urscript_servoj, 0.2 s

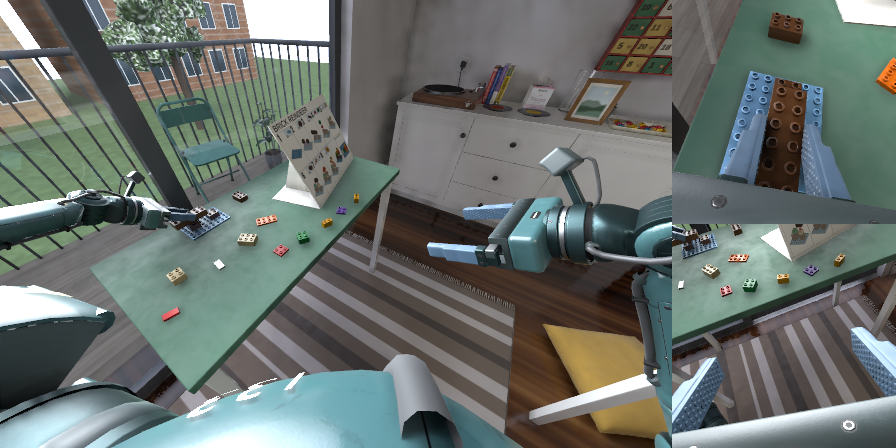R joints 33 32 -15 132 -113 87 -3, 425 -93 227, 45 69 -56, 85 -52 5, 110. L joints 70 88 -97 71 -24 34 -78, 485 593 58, 74 -25 -62, -32 -95 0, 30. Torso joints 288. Base. Camera 110 23 483, 72 21 -67, 28 -96 0
servoj([0.5835, 0.5503, -0.2571, 2.3124, -1.9756, 1.5098, -0.0564]) # right
rq_move(0) # right
servoj([1.2273, 1.5364, -1.6856, 1.2384, -0.4133, 0.5995, -1.3590]) # left
rq_move(185) # left
set_torso([0.288])
set_base([0.000, 0.000, 0.0000])

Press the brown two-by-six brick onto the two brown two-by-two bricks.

servoj([0.5835, 0.5501, -0.2573, 2.3114, -1.9756, 1.5096, -0.0570]) # right
servoj([1.2293, 1.5194, -1.6821, 1.2234, -0.4218, 0.6017, -1.3492]) # left
rq_move(255) # left
set_base([0.000, 0.000, 0.0001])
